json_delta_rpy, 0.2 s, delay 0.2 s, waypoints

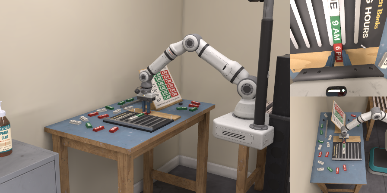R 675 147 32, 0 -1 -100, 99 14 0, 23. Base. Camera -816 1811 669, 65 -72 -24, -74 -67 0

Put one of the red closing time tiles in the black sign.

{"arm": {"position": {"x": -3.0, "y": 19.9, "z": -1.3}, "rotation": {"roll": 0.9, "pitch": 0.0, "yaw": 0.1}, "grip": 0.00}}
